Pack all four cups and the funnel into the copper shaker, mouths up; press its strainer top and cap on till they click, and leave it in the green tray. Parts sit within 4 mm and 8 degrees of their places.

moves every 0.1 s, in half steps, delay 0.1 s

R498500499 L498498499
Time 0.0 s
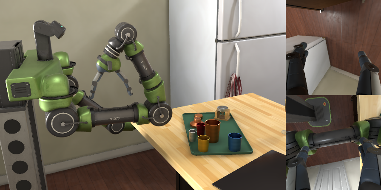C519 R464596540500600500598500521126t500425646i512574647m488574647e508621552 L530745719540588526412545485126t500575645i512426647m488426647e449682664

R498496499 L498494499
R498490499e500494500 L498488499e502486501
R498478499e500482498 L500476498e502474501
R497464497e500468498 L500462498e504458501
R497452497e500456498 L500450498e504448501
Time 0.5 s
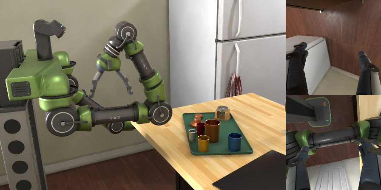C519 R464594540500600500598500521126t500425646i512574647m488574647e508620552 L530743719540588526412545485126t500575645i512426647m488426647e449681664

R497440497e501444498 L498438499e502444501
R498432499e502436500 L498430499e502442501
R498434499e500438500 L498432499e502442501
R498438499e500442500 L498438500e502442501
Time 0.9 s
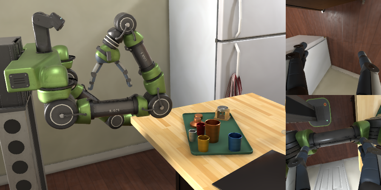C519 R464586540500600500598500521126t500425646i512574647m488574647e508611552 L531734719540588526412545485126t500575645i512426647m488426647e449673664

R498446499e500450498 L498444500e502442501
R500446498e500450498 L498444500e502442501
R500444498e500448498 L500442498e502442501
R498444499e500448498 L500442498e504442501
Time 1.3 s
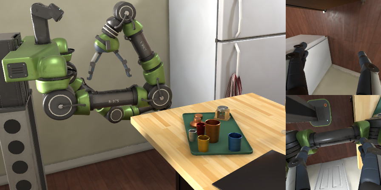C519 R464576540500600500598500521126t500425646i512574647m488574647e508601552 L530725719540588526412545485126t500575645i512426647m488426647e449665664

R497446497e500450498 L500444498e504442501
R497446497e500450500 L498444499e502442501
R498444499e500448498 L498442499e502442501
R498444499e500450500 L498444499e502442501
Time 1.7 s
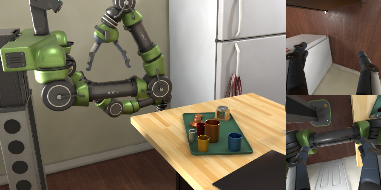C519 R464567540500600500598500521126t500425646i512574647m488574647e508592552 L531716719540588526412545485126t500575645i512426647m488426647e449656664

R498444499e500448500 L498444499e502442501
R498446499e500450498 L498444499e504442501
R497446497e500450498 L500444498e504442501
R497448497e500452498 L500444498e504442501
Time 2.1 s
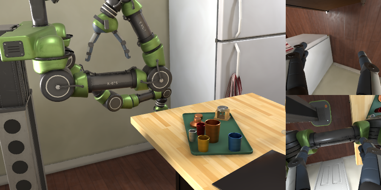C519 R464558540500600500598500521126t500425646i512574647m488574647e508583552 L530707719540588526412545485126t500575645i512426647m488426647e448647664

R497448497e500452498 L500444498e504442501
R498446499e500450500 L498444499e502442501
R498444499e500450500 L498444499e502442501
R498446499e500452500 L498446499e502442501
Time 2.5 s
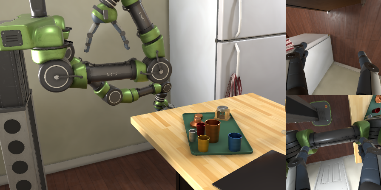C519 R464550540500600500598500521126t500425646i512574647m488574647e508575552 L531699719540588526412545485126t500575645i512426647m488426647e449638664

R498454499e500458498 L498452499e504442501
R497464497e500470498 L498462499e504446501
R497478497 L498474499
hold
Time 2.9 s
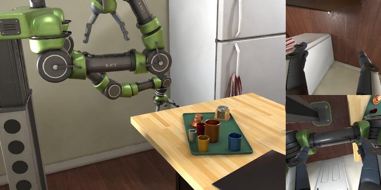C519 R464542540500600500598500521126t500425646i512574647m488574647e508567552 L530691719540588526412545485126t500575645i512426647m488426647e448630664

hold
hold
B500501501
R498498499 B503509507
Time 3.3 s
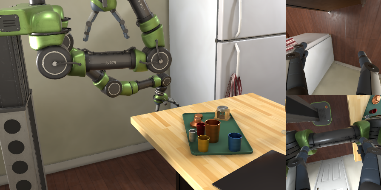C519 R464541540500600500598500521126t500425646i512574647m488574647e508566552 L530690719540588526412545485126t500575645i512426647m488426647e448628664

B507524517
B511539528
L499508513 B513550536
B514555540
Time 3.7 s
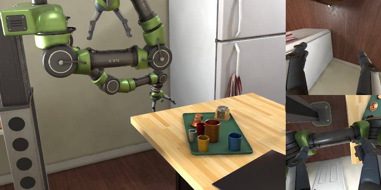C519 R466541549500600501597500525126t500425646i512574647m488574647e509566566 L525688732539588528413545481126t500575645i512426647m488426647e445628675

B513553538
B511544532
B508531523
B504515512
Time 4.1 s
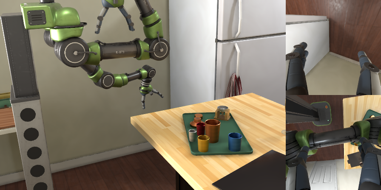C519 R468541588500600499593500537126t500425646i512574647m488574647e509566601 L505691774536588531416545471126t500575645i512426647m488426647e434628703

hold
hold
hold
hold
